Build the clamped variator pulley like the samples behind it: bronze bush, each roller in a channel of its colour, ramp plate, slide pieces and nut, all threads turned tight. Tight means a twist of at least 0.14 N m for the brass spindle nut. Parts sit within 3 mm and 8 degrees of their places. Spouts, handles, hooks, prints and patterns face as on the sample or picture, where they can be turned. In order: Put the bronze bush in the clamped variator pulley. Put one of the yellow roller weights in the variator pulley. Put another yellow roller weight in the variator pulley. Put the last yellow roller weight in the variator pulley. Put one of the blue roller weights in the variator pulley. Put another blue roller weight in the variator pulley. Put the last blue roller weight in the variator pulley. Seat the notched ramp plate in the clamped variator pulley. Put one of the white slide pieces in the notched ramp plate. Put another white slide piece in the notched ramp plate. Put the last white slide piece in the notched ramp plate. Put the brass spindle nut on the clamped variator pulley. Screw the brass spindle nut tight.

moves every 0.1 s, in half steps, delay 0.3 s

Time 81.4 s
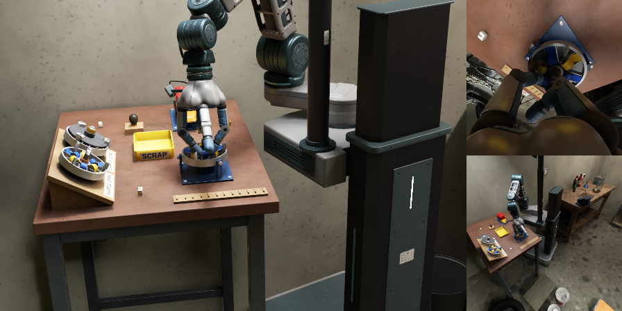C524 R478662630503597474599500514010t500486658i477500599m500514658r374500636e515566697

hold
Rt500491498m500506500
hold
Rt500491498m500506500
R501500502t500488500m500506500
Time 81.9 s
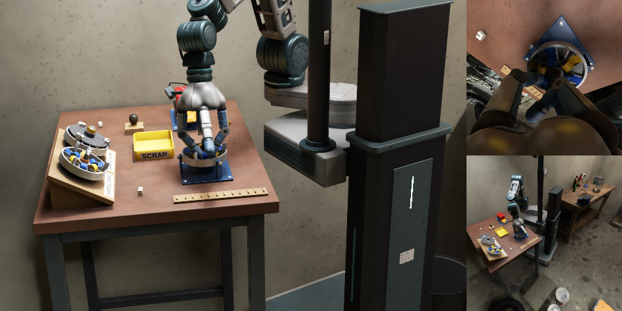C524 R478662630503597474599500514011t500485657i477500599m500515658r374500636e515566697

Rt500489502m500504501
Rt500493504m500504501
Rt500503503m500503502
Rt500508501
Rt500510499m500502502
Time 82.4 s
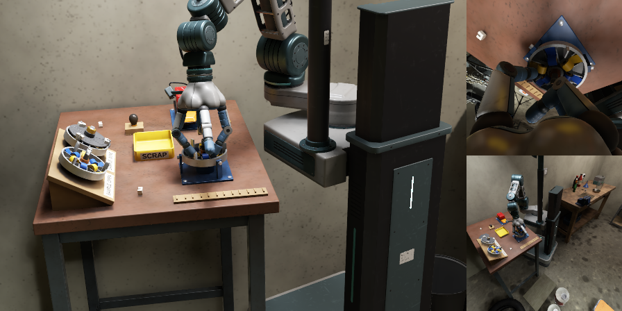C524 R478662630503597474599501514034t500468657i477500599m500521657r374500636e515566697

Rt500512497m500501502
Rt500512496
Rt500509497
R500500500t500499500m500502501
R500492500t500493502m500503500
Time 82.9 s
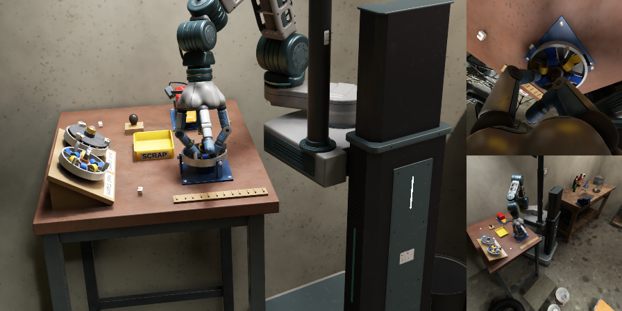C524 R478662630503597474599500514018t500483656i477500599m500520659r374500636e515566697

R501478502500502500500t500492502m500504499
R498460505503508503500m500502499
R489446510508516504500t500498501m500500499
R478442523513524506500
R465446538513532508500
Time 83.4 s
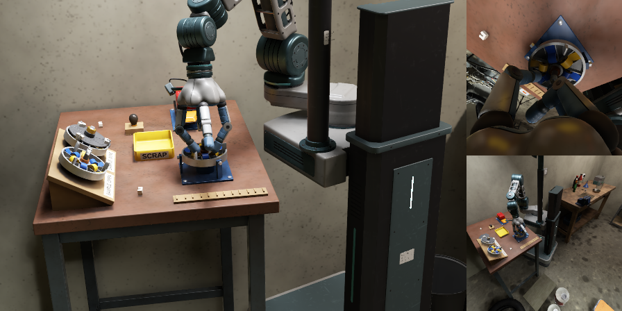C524 R478658631502597475599501511025t500479657i477500599m500523658r374500636e517565699

R462460541513530508500
R463474539511524507500
R472486529506516506500
R482492521503508503500
R491498512503504501500
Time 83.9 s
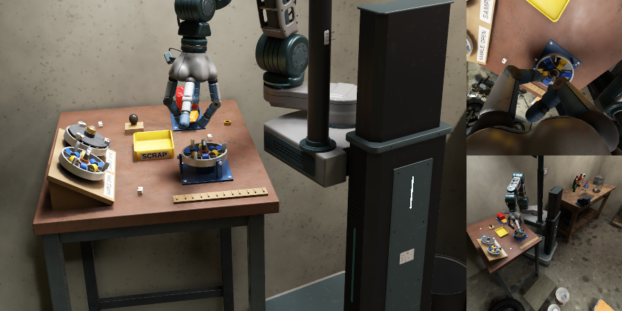C524 R469646640491599486599507487026t500478658i477500599m500523658r374500636e520564702

hold
R500500500
hold
Rt500499500i500500501
Rt500490503i508500522m500510503
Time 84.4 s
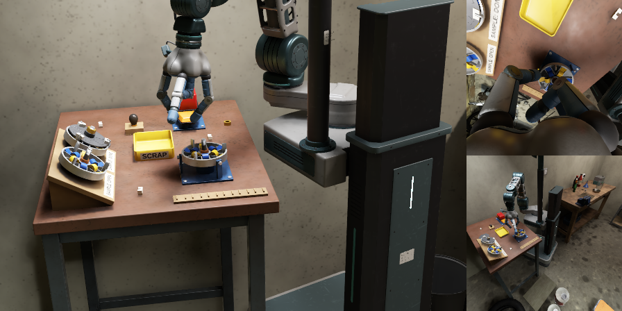C524 R467645643489599488598509483026t500478658i477500599m500523658r374500636e521564703

Rt500467507i551500560m500533507r501500501
Rt500451504i606500558m500556503r502500502
Rt500442496i628500523m500559496
Rt500460493i599500491m500542493
Ri552500481r501500501
Ri520500488m500509497
